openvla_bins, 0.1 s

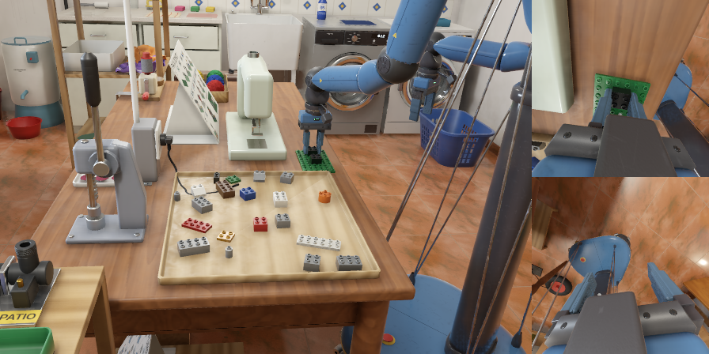R 510 -209 1575, -4 90 43, 65 -31 69, 94. L 147 -88 1516, -4 90 43, 99 0 10, 31. Base. Camera 1353, 4 -90 -43

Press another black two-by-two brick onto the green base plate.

128 128 128 128 128 128 255 128 128 128 128 128 128 110 128 128 128
